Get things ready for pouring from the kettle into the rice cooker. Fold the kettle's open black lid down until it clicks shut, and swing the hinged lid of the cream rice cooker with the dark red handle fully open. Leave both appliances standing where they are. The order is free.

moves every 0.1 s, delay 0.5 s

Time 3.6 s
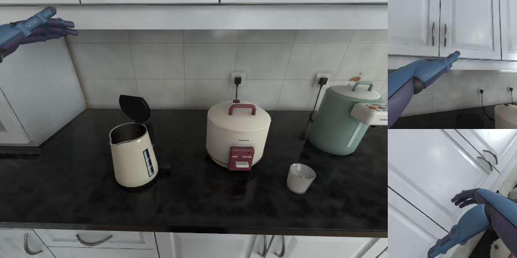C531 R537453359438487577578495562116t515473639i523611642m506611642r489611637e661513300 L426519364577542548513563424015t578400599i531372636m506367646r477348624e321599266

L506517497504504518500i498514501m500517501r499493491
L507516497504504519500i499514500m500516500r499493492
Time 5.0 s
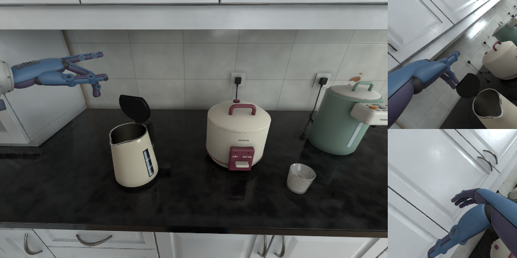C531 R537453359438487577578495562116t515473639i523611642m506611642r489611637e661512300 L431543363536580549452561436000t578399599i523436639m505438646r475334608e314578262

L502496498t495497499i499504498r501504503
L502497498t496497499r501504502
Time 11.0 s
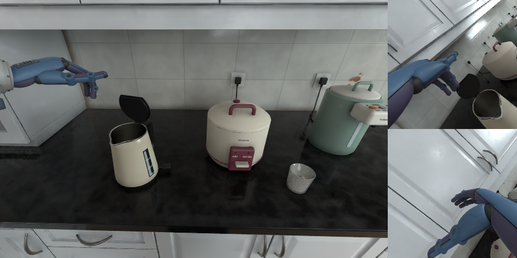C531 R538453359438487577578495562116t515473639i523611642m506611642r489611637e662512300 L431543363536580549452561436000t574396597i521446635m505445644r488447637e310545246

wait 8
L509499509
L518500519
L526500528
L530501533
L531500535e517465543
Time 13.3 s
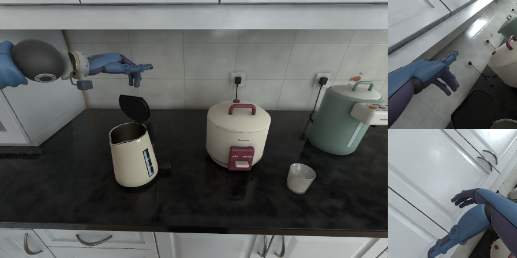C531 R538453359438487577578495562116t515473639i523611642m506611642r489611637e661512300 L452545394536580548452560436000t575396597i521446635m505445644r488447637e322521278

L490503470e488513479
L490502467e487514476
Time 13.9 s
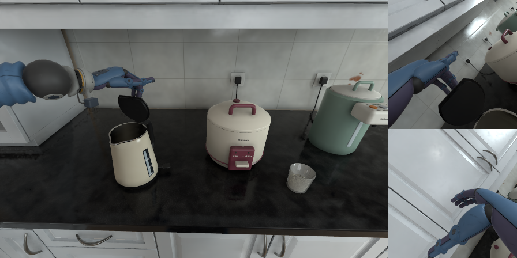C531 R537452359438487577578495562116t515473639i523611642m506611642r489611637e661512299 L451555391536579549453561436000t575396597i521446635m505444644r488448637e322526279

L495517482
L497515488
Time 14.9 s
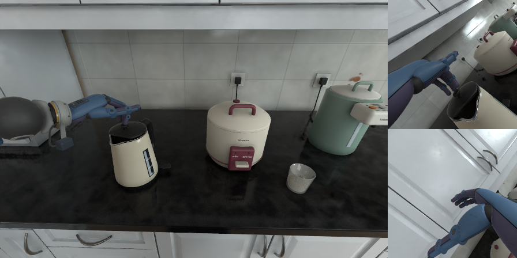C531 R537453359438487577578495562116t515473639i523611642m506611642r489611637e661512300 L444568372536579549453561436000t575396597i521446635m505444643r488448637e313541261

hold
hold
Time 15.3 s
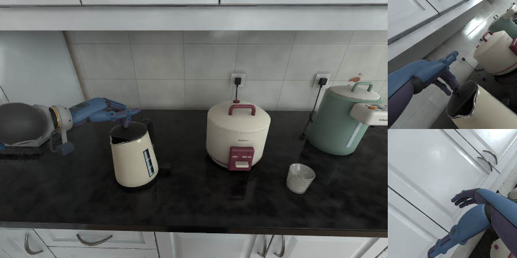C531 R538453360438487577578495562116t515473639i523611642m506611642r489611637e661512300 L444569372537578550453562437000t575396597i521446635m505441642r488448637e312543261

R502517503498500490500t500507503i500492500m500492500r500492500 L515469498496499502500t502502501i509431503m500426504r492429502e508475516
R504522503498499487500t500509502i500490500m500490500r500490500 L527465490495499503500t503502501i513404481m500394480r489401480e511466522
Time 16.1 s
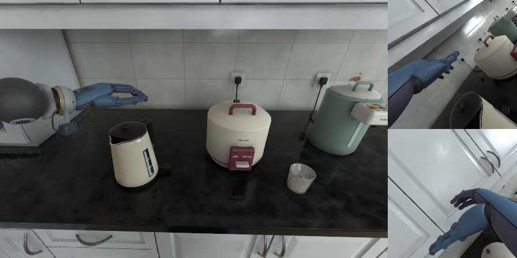C531 R538462361436499577576485563106t515480641i523601642m506601642r490602637e664514297 L451559369534582546452557433025t577398598i533363631m506353639r478361632e315534266

R501532507496500481500t500505498i500489500m500489500r500489500 L552511477494499504500e549464548
R501532507496500482500t500506499i500495500m500495500r500494500 L550518478494499504500e551469548
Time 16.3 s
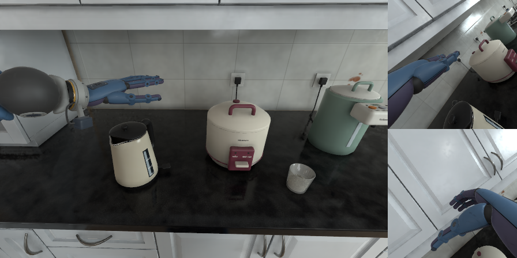C531 R538470363436510577573477564092t515487643i523595642m506594642r490595637e666516296 L462557365531585542451552430053t577399599i536338609m506325615r475336610e319526274

R499532507496499482500t500505501i500495500m500495500r500495500 L546524479495499504500e554477548
R499533508496499481500t500507501i500496500m500497500r500496500 L543529480495499504500e555485548
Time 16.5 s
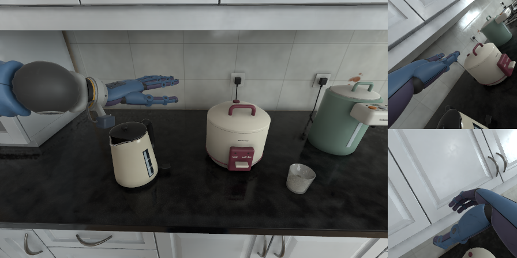C531 R538477365438520576569469565077t515495643i523587642m506587642r490588637e667518294 L472557360528588538451547427055t577399599i536336606m506323612r475334607e326516283

R498534508496499481500t500504501m500497500 L541533481495499503500e556493547
R498533508497499481500t500504500 L539535482495499503500e558497545
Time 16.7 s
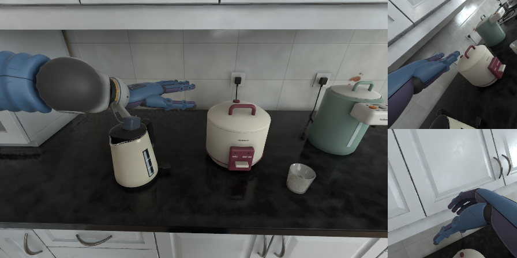C531 R538485367441530575564461566068t515497643i523580642m506580642r490581637e668519293 L483558355524591534450542424055t577399599i536335606m506323612r475333606e335507293

R498533508497499482500t500504500 L538537482495499503500e560502544
R497532508496500482500 L538536483495499503500e561505541
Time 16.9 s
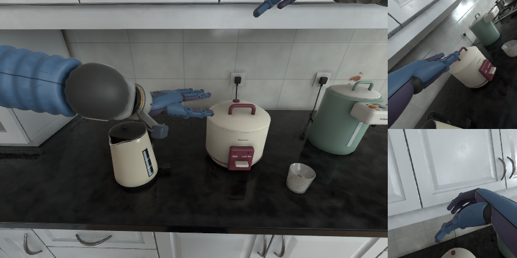C531 R539492369446539574559455567061t515500643i523576642m506576642r490577637e668520293 L493563351521593530449537422055t577399599i536335606m506323612r475333607e346500303

R497533507496500481500i500499500m500499500 L537534483496499503500e559508538
R497534507496499481500t500501500i500501500 L533531484496500503500e555511531
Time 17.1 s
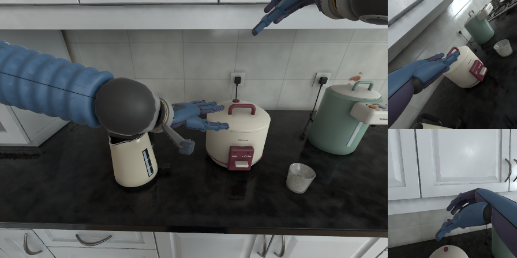C531 R539500371451549572551449569054t515504644i523573642m506574642r490574637e669520293 L502570347518595527449532420055t577399599i536335606m506323612r475333607e357496312

R497534508496499481500i500501500 L525523488497500502500e541511523
R496534508497500482500i500501500 L516515491498500501500e529508514
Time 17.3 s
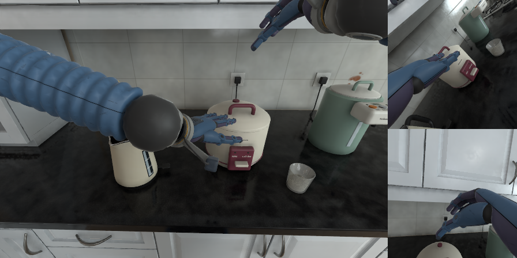C531 R539508372458556571544444570051t515506644i523572642m506573642r490573637e668521293 L510578343516596523449528419055t577399599i536335606m506323612r475333607e369495322

R496533508497500482500m500501500 L507506495e516505507
R496532507496499482500 Le506504503
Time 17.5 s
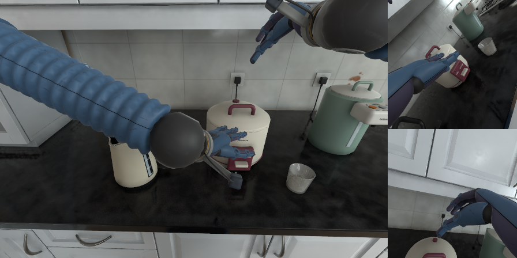C531 R539516374466563569536441572048t515509644i523572642m506573642r490573637e667521294 L518586339513597520449524417055t577399599i536335606m506323612r475333607e382495330

R497527506497499484500 L499498499
R498522504498500488500
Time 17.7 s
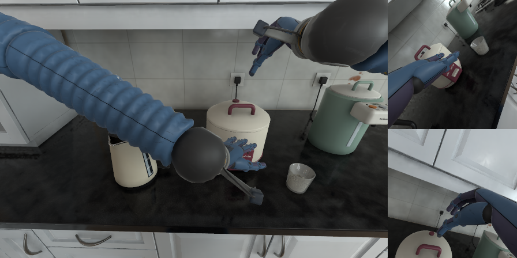C531 R539523376474569567527438574047t515510644i523572642m506572642r490573637e666520296 L525592336511598517449521417055t577399599i536335606m506323612r475333607e393497337

R499515503498500492500
R499509502499500494500
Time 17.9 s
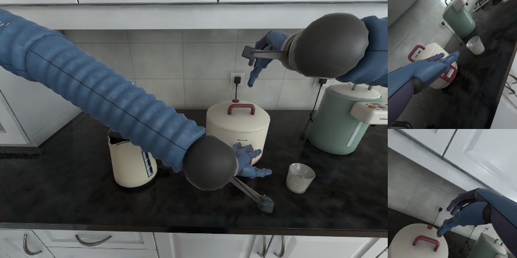C531 R539531378484573566519437575047t515510644i523573642m506572642r490573637e664520299 L527595335510598516449519416055t577399599i536335606m506323612r475333607e400498340

hold
R498500499
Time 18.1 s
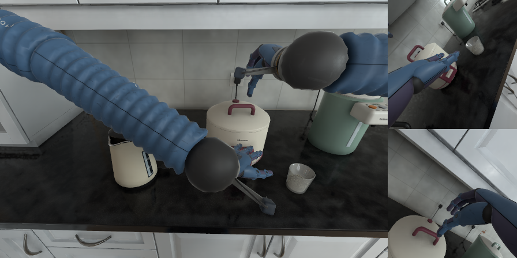C531 R539538379493577564510437577048t515510644i523573642m506573642r490573637e662520301 L528595335511598516449519416055t577399599i536335606m506323612r475333607e401499340

hold
hold
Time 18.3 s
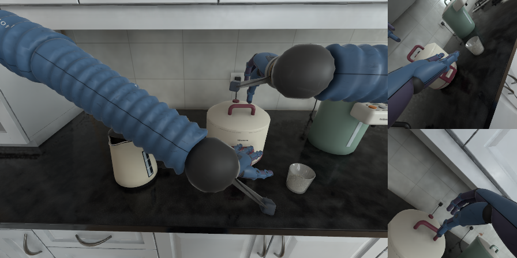C531 R540543380499578563505437578048t515510644i523573642m506573642r490573637e661520303 L528595335511598516449519416055t577399599i536335606m506323612r475333607e401499341

hold
hold
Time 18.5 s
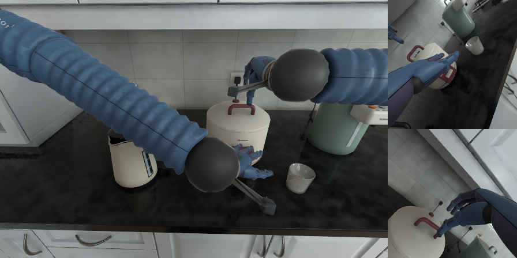C531 R540545381502578562503438578048t515510644i523573642m506573642r490573637e660520304 L528595335511598516449519416055t577399599i536335606m506323612r475333607e401499341

hold
R498497498 L497499499
hold
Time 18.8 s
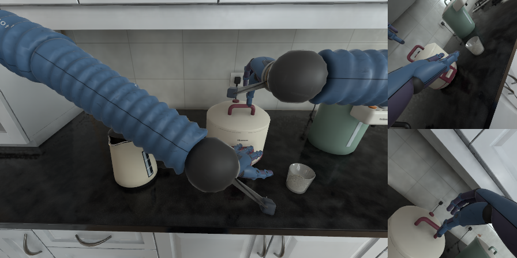C531 R540545381502578562503438578048t515510644i523573642m506573642r490573637e659520305 L528595335511598516449519416055t577399599i536335606m506323612r475333607e401499341

R498497498
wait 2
R499507505t499501500i500499500m500499500r500499500 L499503509
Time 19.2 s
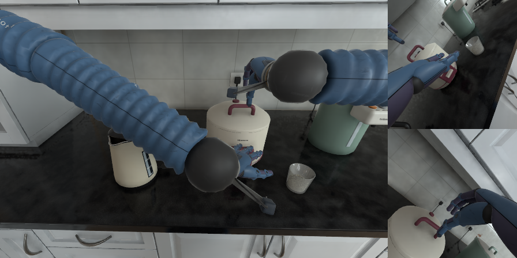C531 R540545381502578562503438578048t515510644i523573642m506573642r490573637e659520305 L528595335511598516449519416055t577399599i536335606m506323612r475333607e401499341

R499515512t499505500i500495500m500495500r500495500 L498507519501500500500
R498521518 L498510525e494512504
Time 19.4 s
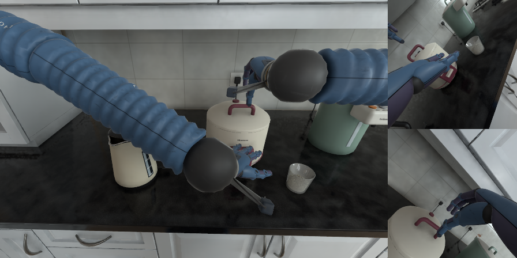C531 R539545381502578562503438578048t515510644i523573642m506573642r490573637e659520305 L527595335511598516449519416055t577399599i536335606m506323612r475333607e400499340

R499521519t500505500i500495500m500495500r500495500 L498509523501500500500
R499521517t500505500i500495500m500495500r500495500 L499508516
R499521516t500505500i500495500m500495500r500495500 L499509508
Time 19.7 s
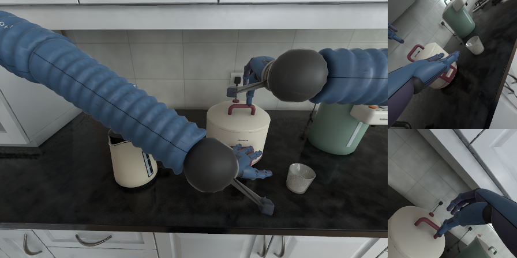C531 R540545381502578562503438578048t515510644i523573642m506573642r490573637e659520305 L527595335511598516449519416055t577399599i536335606m506323612r475333607e401499341

R499519515500499500500t500505500i500495500m500495500r500495500 L499509504
R499516514t500505500i500495500m500495500r500495500 L499509501
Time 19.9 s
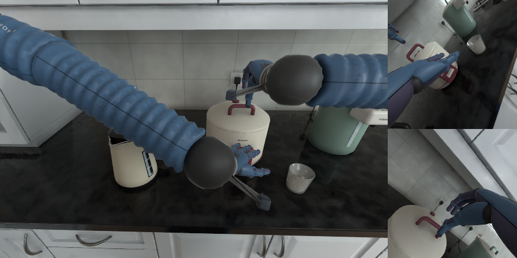C531 R539548383502578562503438578045t515512644i523571642m506571642r490572637e659522306 L527597339511598517449520416055t577399599i536335606m506323612r475333607e399502342

R499510508t500505500i500495500m500495500r500495500 L499509499
Rt500505500i500495500m500495500r500495500 L499508499e503508504
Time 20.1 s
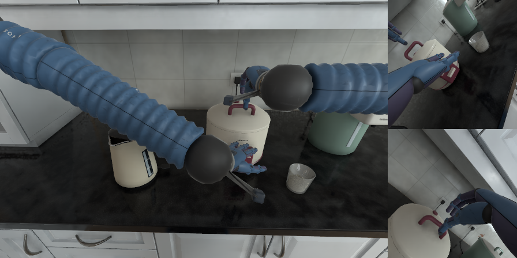C531 R539553387502578562503438578037t515516644i523568642m506568642r490568637e659524308 L527599344510598517449520416055t577399599i536335606m506323612r475333607e398503341

Rt500505500i500495500m500495500r500495500 L499505499e502506503
Rt500499500i500495500m500495500r500495500 L499503499m500503504e501504502
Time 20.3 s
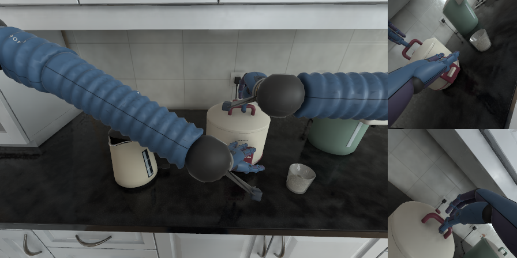C531 R539558391502578562503438578030t515519644i523564642m506565642r490565637e658527309 L527602346510598517449520417055t577399599i536335606m506323612r475333607e398505342

Ri500495500m500495500r500499500 Lm500504505r500502502e502502501
Ri500494500m500495500 Lm501505506r500502503
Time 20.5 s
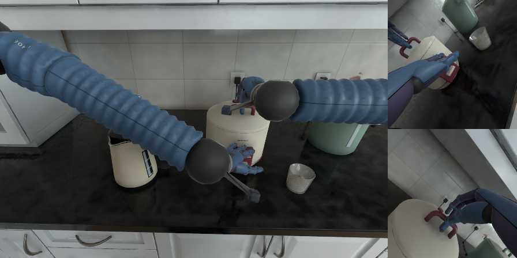C531 R539562394501579562502438578024t515522644i523561642m506562642r490562637e658530310 L527604347510598517449520417055t577399599i536335606m506323612r475333607e398507343

Rt500507500i499497498m500498499r500498499 Lm500504505
Rt501523499i498490495m500495497r500497499 Lm501505505r500502503
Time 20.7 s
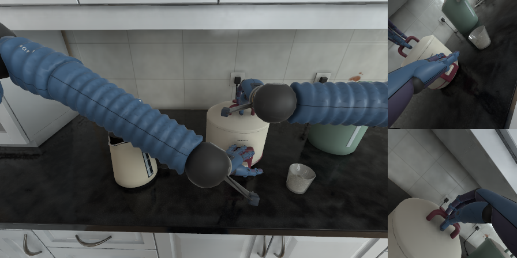C531 R539563395501578562502438578019t515524644i523558642m506558642r490558637e658530311 L527605347511598518449521417056t577399599i536335606m506320608r475332605e398509344

Rt503538495i497484491m500492494r500495498
Rt503541493i497481490m500490494r500494498 Lm501505505
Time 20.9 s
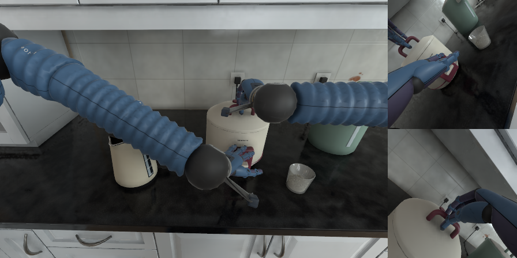C531 R540563395501578562502438578015t515525644i523555642m506555642r490556638e658530311 L527606347511598519449522417056t577399599i536335606m506320608r475332605e399509345

Rt504541493i496479490m499488494 Lm500504503
Rt504539493r500493497 Lm500503502
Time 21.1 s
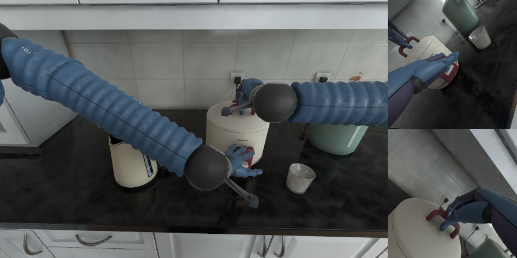C531 R540563395501578562502438578015t515523644i523553643m506553643r490556638e658530311 L527606347512597520449523417056t577399599i536335606m506321610r475332606e399509344

Rm499487494 Lm501503502
hold
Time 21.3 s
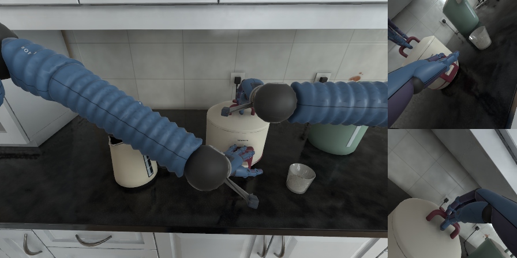C531 R540563395501578562502438578012t514526644i523553642m506553642r490556638e658530311 L527606347512597520449523417055t577399599i536335606m506322610r475333606e399509344

Lm501504505r500503503
R498495500 Lm500504507
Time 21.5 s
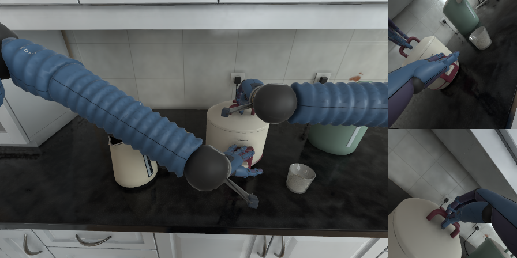C531 R540563395501578562502438578009t514529645i524552642m506553642r489556638e658530311 L527606347512597520449523417055t577399599i536335606m506322611r475333607e399509344

R498491500 Lm500505508r500504504
R499489500 Lm500506509
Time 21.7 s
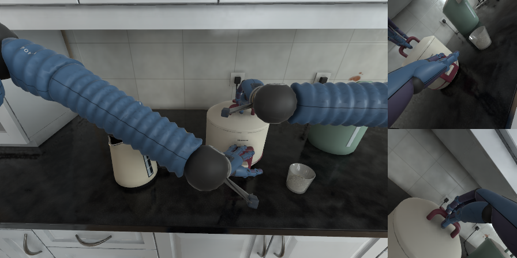C531 R540563395501578562502438578007t515530645i525552642m506553642r489556638e658530311 L527606347512597520449523417056t577399599i536335606m506321608r475333606e399509344

R499486501 Lr500504505
R499486501t504542492i495481490m500490494r501495498 Lm501507509
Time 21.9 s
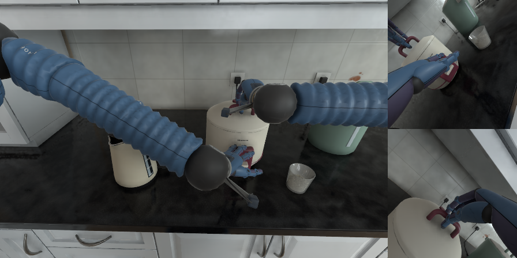C531 R540563395501578562502438578008t515530645i525552642m506553642r489556638e658530311 L527606347511597519449522417056t577399599i536335606m506321607r475332605e399509344

R499487500 L499501498m501507510
Rt503539492m500488493r501493497 Lr500503504
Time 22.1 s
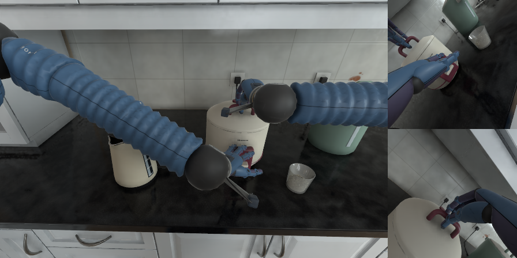C531 R539563395501578562502438578008t514529645i524551642m506552642r489556637e658530311 L527606347511597519449522417056t577399599i536335606m506320608r475332605e399509344

R498496498i494479488m499487493 Lm501508510
hold
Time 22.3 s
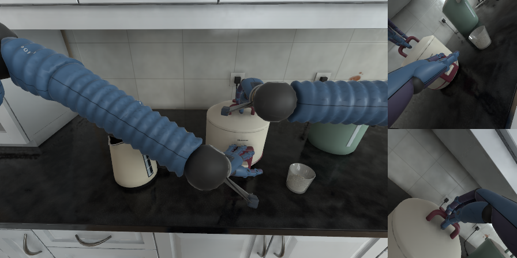C531 R539562395501579562502438579009t514527645i524551642m506552642r489555637e658530311 L527606347511597520449523417056t577399599i536335606m506321609r475333606e399509344

Rt503537493i493480490m499488494 Lm501508510
R498491501t502529496i491484492m499491495r500494497 L498491495498500501500
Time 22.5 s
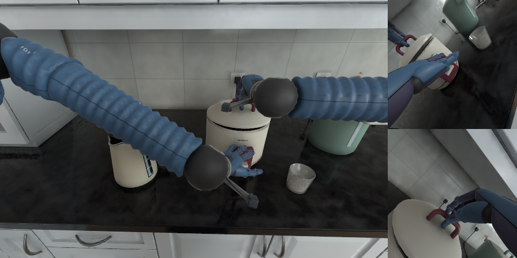C531 R540560396501578562502438578007t515530645i525552643m506553643r490556638e658529311 L527606347512597520449523417056t577399599i536335606m506321610r475334607e399509344

R498483506t502523497i492487493m499492496e497491500 L497478492m501509511e496483492
R499476510t502517498i495488494m500493496r500494498 L489468496501501499500r501500502e481481485
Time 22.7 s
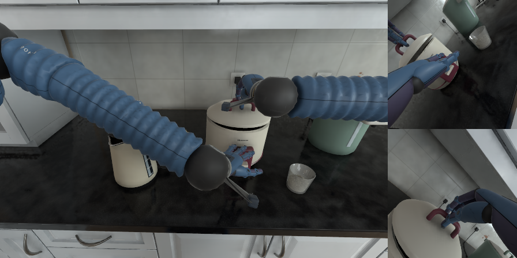C531 R540560396501578562502438578007t515530645i525552643m507553643r490557638e658529310 L527606347512597520449523417056t577399599i536335606m506321610r475334607e399509344

R500473513t503514499i498489495m500493496r500495498 L478465504506503496500m500499498r500498498e459490480
R500474515t503512499i498490495 L465470513509505492500m500494493r500497497e438507475
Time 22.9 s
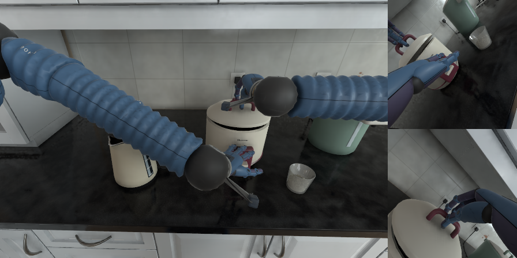C531 R540560396502578562503438578007t515530645i529551642m506553643r490556638e657529311 L527606347512597520449523417055t577399599i536335606m505322610r474334607e399509344

R499473517t502511500i498491496 L459475521512506490500m500493492
R499476517t502510499i498492496m500494496 L465481527513507490500
